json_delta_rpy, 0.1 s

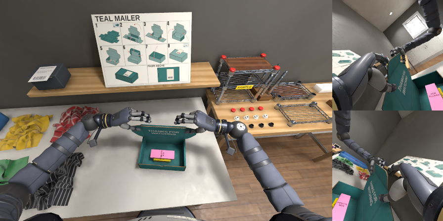R 450 -74 232, 19 77 -61, 15 59 79, 70, tips 15 5 125, 24 90 126, 6 89 125, -10 40 66, -22 39 60. L 461 104 231, 9 -79 -61, -8 60 -80, 71, tips 15 -4 124, 24 -90 125, 6 -90 125, -10 -40 66, -21 -39 59. Base. Head 0 50. Camera 127 0 736, 64 0 -77, 0 -100 0

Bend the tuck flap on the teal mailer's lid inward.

{"right": {"position": {"x": -1.1, "y": 0.8, "z": -0.5}, "rotation": {"roll": -1.3, "pitch": -2.0, "yaw": 3.2}, "grip": 0.69, "ring": {"ring_x": -0.7, "ring_y": 0.0, "ring_z": 1.0}}, "left": {"position": {"x": -1.9, "y": -0.4, "z": -0.3}, "rotation": {"roll": 1.1, "pitch": -2.0, "yaw": -3.7}, "grip": 0.70, "thumb": {"thumb_x": 0.0, "thumb_y": -1.4, "thumb_z": 0.0}, "middle": {"middle_x": 0.0, "middle_y": 1.3, "middle_z": 0.0}}}
